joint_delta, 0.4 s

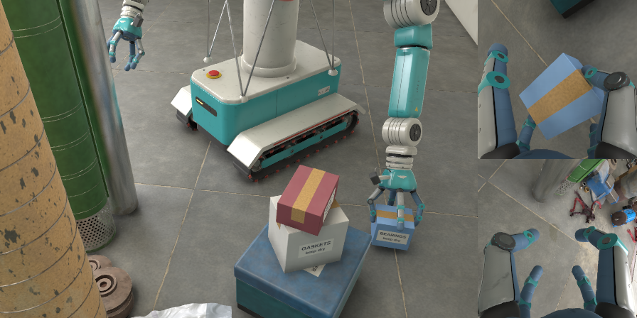R joints 24 48 -45 126 6 -53 124, 419 -162 306, 55 37 -75, 57 -82 1, 66, tips 0 -40 123, 39 0 123, 0 40 123, -40 0 123. L joints -19 20 12 69 3 -5 134, 89 593 87, 35 40 -85, 68 -73 -6, 79, tips 0 48 123, 82 0 119, 0 -45 123, -83 0 118. Torso joints 25. Camera 824 950 840, -47 -63 -61, -80 60 0

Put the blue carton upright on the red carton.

R499499499496500503500501t500500500i501500499m500500500r500500500 L356588482751513388579485t500481497i495500502m500527494r505500503 T502
